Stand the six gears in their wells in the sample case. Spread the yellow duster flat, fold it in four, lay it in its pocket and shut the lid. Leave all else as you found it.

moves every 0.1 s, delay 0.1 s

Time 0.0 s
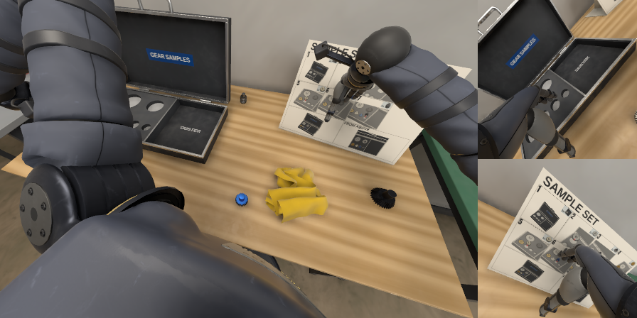C558 R575584350500600500553500585096t515488623i521606624m504606625r487607622l472604602e608557266 L397595338500600500447500415096t515512623i521394624m504394625r487393622l472396602e445508334 E532557

hold
R500498500 L500498500
R500494500e500494500 L500494500e500494500
R500489500e500488500 L500489500e500488500
R500483499e500483500 L500484499e500483500
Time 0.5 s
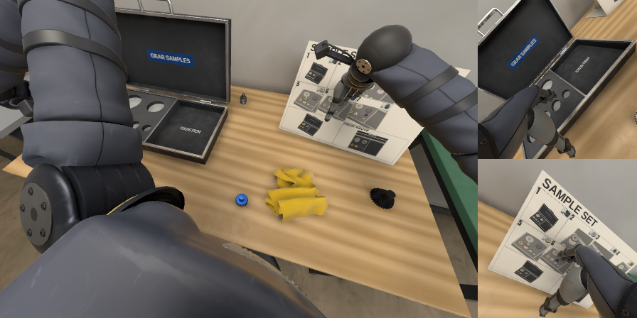C558 R575584350500600500553500585096t515488623i521606624m504606625r487607622l472604602e608557266 L397595338500600500447500415096t515512623i521394624m504394625r487393622l472396602e445509333 E532557

R500479499e500480500 L500479499e501480500
R500474500e500477500 L500474500e502478499
R500477500e500479500 L500476500e502479500
R500478500e500479500 L500478500e501479500
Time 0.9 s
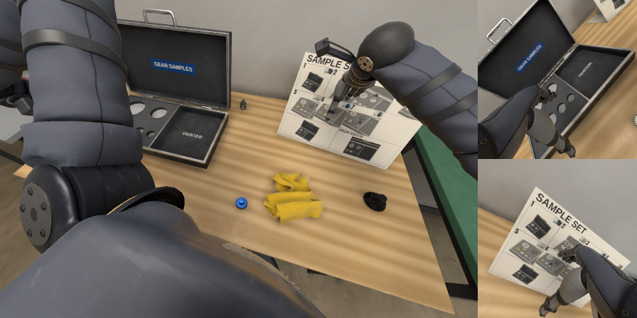C557 R575582350500600500553500585096t515488623i521606624m504606625r487607622l472604602e608556266 L397593338500600500447500415096t515512623i521394624m504394625r487393622l472396602e446507333 E532557

R500479500e500479500 L500480500e500479500
R500479500e500479500 L500480500e500479500
R500480499e500480500 L500479499e500480500
R500481499e500481500 L500480499e500480500
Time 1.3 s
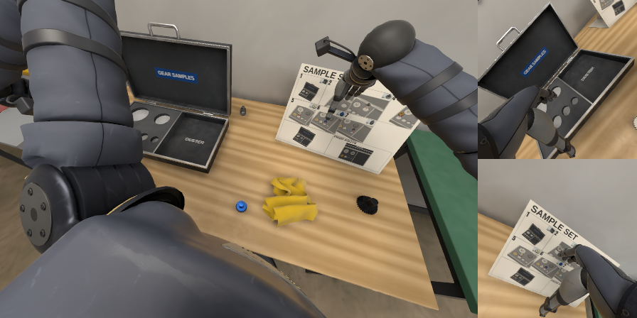C558 R575582350500600500553500585096t515488623i521606624m504606625r487607622l472604602e608555266 L397593338500600500447500415096t515512623i521394624m504394625r487393622l472396602e446507333 E532557

R501480500e500480500 L500480500e500480500
R501481500e500480500 L500481500e499480500
R500480500e500480500 L500480500e500480500
R500480500e500480500 L500480500e500480500
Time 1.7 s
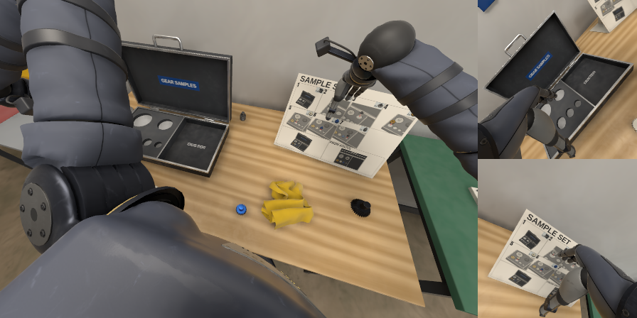C558 R575582350500600500553500585096t515488623i521606624m504606625r487607622l472604602e608557266 L397593338500600500447500415096t515512623i521394624m504394625r487393622l472396602e446508333 E532557

R500480500e500480500 L500480500e500480500
R500480499e500480500 L500480500e500480500
R500481499e500481500 L500481500e500481500
R500482500e500482500 L500482499e500482500
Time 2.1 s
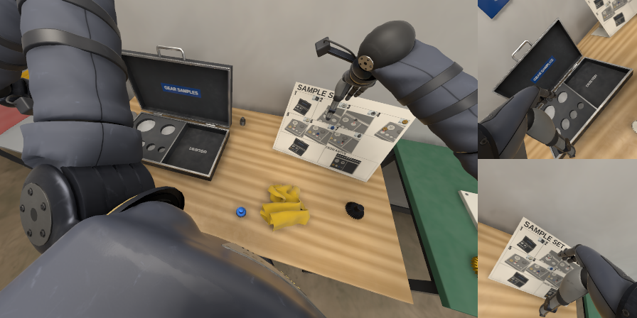C558 R575582350500600500553500585096t515488623i521606624m504606625r487607622l472604602e608557266 L397593338500600500447500415096t515512623i521394624m504394625r487393622l472396602e446508333 E532557

R500482500e500482500 L500482499e500482500
R500481500e500482500 L500481500e500482500
R500484500e500483500 L500484500e499482501
R500489500e500486499 L500489500e497485502
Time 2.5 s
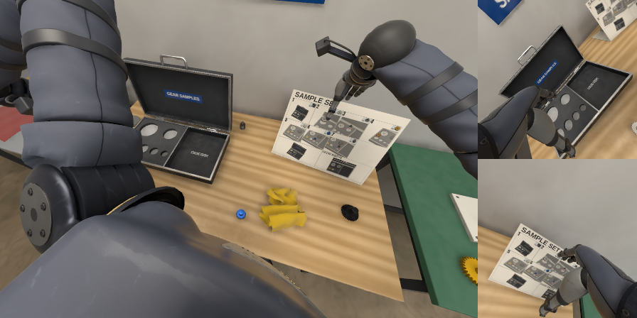C558 R575583350500600500553500585096t515488623i521606624m504606625r487607622l472604602e608556266 L396594338500600500447500415096t515512623i521394624m504394625r487393622l472396602e446507333 E532557

R500495500 L500495500e498492501
hold
R500500500
hold
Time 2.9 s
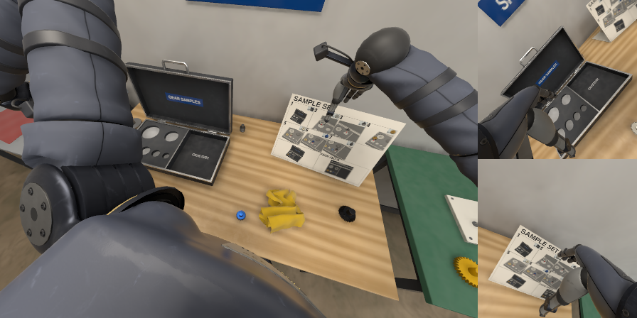C558 R575584350500600500553500585096t515488623i521606624m504606625r487607622l472604602e608557266 L396595338500600500447500415096t515512623i521394624m504394625r487393622l472396602e445508333 E532557

hold
hold
hold
Li501500500r500513502l500503502
Li502500500m501500500r501546492l502524507
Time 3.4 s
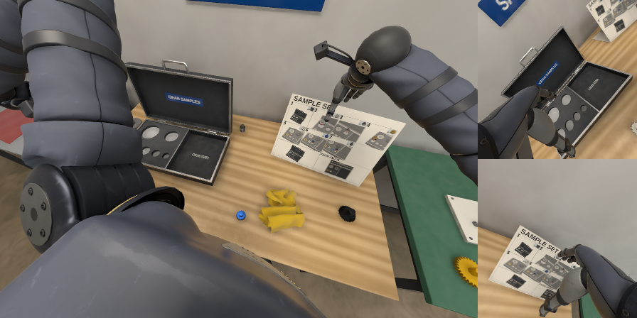C557 R575584350500600500553500585096t515488623i521606624m504606625r487607622l472604602e608557266 L396595338500600500447500415096t515512623i521394624m504394625r487396622l472396603e445508334 E532557

Li502500500m502500500r502561468l506556494
Lr502548450l507560465
Lr502520459l504536454
Ll501508468
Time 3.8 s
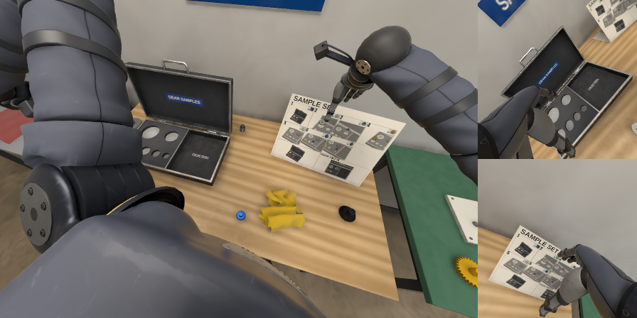C557 R575584350500600500553500585096t515488623i521606624m504606625r487607622l472604602e608557266 L396595338500600500447500415096t515512623i523394624m506394625r490460576l479462574e445508333 E532557

Ll500499486
Lr500500494l501499494
hold
Ri501500500r500487501l500497502 Lr500500498
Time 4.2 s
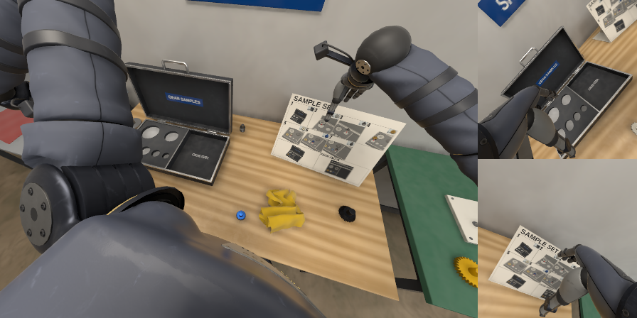C558 R575584350500600500553500585096t515488623i521606624m504606625r487607622l472604602e608557266 L396595338500600500447500415096t515512623i523394624m506394625r490460568l479461560e445508333 E532557

Ri502500500m501500500r500460494l502476507 Lr500500499
Ri502500500m502500500r502439468l506444494
Rm502500500r503450451l507440465
Rr502477458l504464454
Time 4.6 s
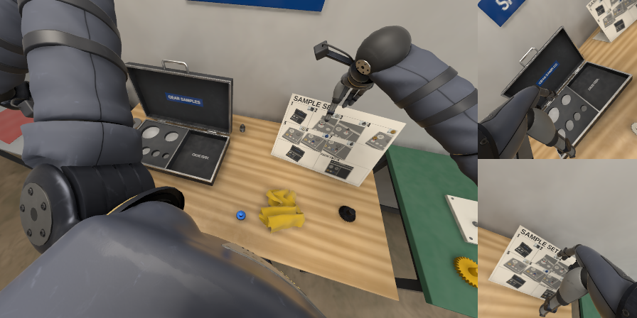C558 R575584350500600500553500585096t515488623i523605624m506606625r489544591l477547595e608557266 L396595338500600500447500415096t515512623i523394624m506394625r490460566l479461559e445508333 E532557

Rr501496479l501492468
Rl500501486
Rr500500494l501501494
hold
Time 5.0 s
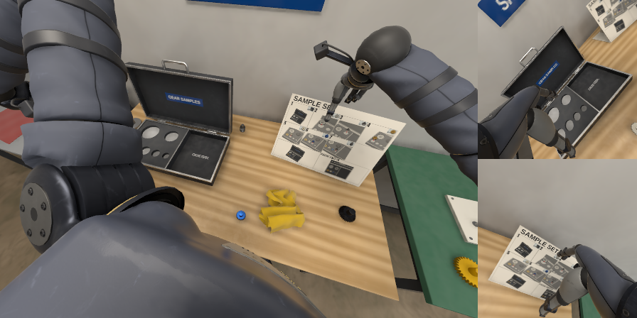C558 R575584350500600500553500585096t515488623i523606624m506606625r490540570l478539562e608557266 L396595338500600500447500415096t515512623i523394624m506394625r490460566l479461559e445508333 E532557

L500500499499501501500
L499500497498501502500
L499501496498502503500
L498501495497503504500
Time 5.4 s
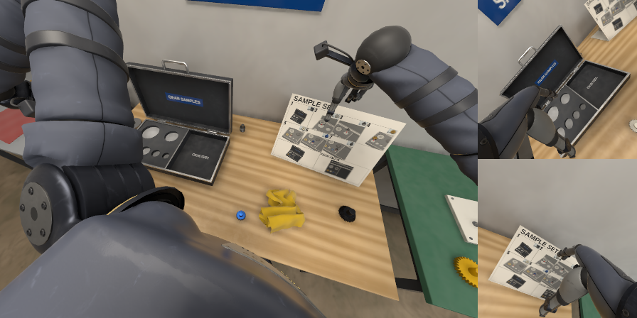C558 R575584350500600500553500585096t515488623i523606624m506606625r490540566l479539559e608557266 L396595337497600498446497416096t515512623i523394624m506394625r490460566l479461559e446508334 E532557

L497502494496504505500
L496502493494504506500e510509507
L495502492493505508500e513511508
L495502490492506509500e514512508
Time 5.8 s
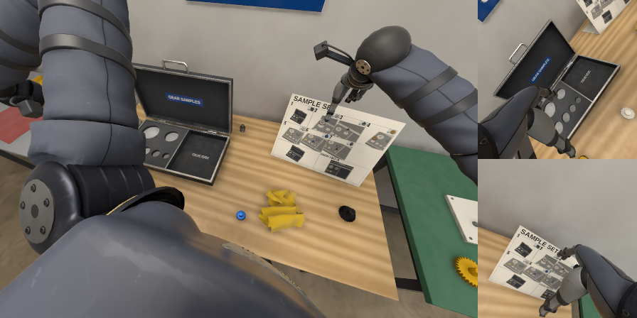C557 R575584350500600500553500585096t515488623i523606624m506606625r490540566l479539559e608557266 L394596334487599490441484421096t515512623i523394624m506394625r490460566l479461559e450512337 E532557

L495502489491507509500e515513508
L493501488490508510500e516515508
L492501487489509511500e517518508
L492500486488510511500e519520508
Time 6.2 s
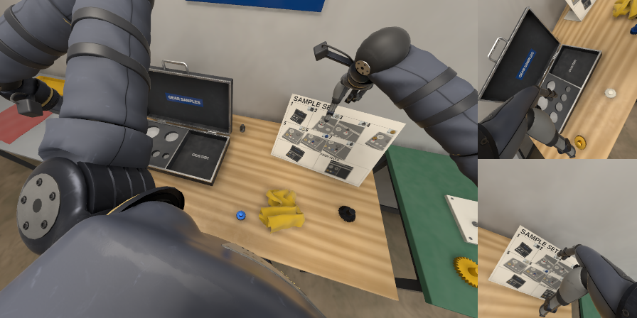C557 R575584350500600500553500585096t515488623i523606624m506606625r490540566l479539559e608557266 L390597328471593478436464432096t515512623i523394624m506394625r490460566l479461559e457518340 E532557

L492499485487510512500e519522508
L491498485486511512500e521525508
L490496484484512513500e521528507
L490495484482513513500e522533506
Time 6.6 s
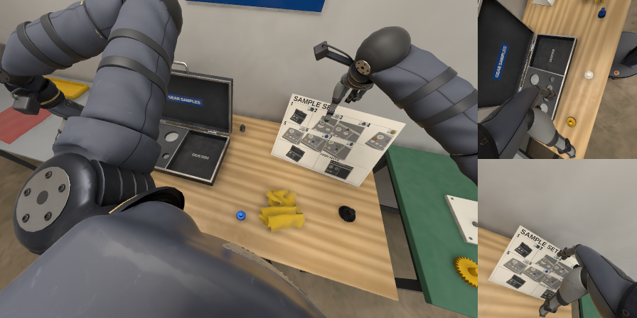C558 R575584350500600500553500585096t515488623i523606624m506606625r490540566l479539559e608557266 L385596320450579466435439454096t515512623i523394624m506394625r490460566l479461559e466529344 E532557

L490493485481514512500e521533504
L490491485480515512500e521535502
L490489486478516513500e521539500
L491488488476516512500e522544499
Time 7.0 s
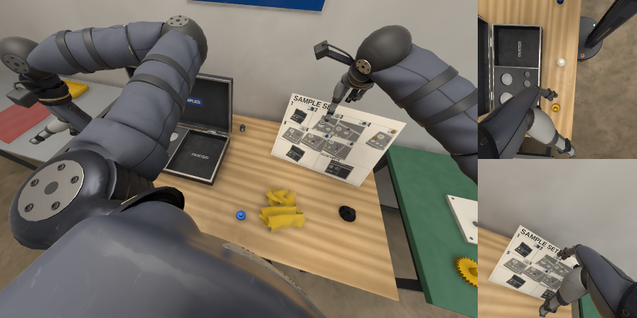C558 R575584350500600500553500585096t515488623i523606624m506606625r490540566l479539559e608556266 L380591314428556459442419491096t515512623i523394624m506394625r490460566l479461559e476545345 E532557

L492486489475516511500e520547495
L492485491474516511500e518547492
L493484493472517511500e517548488
L495484496470516510500e516551484
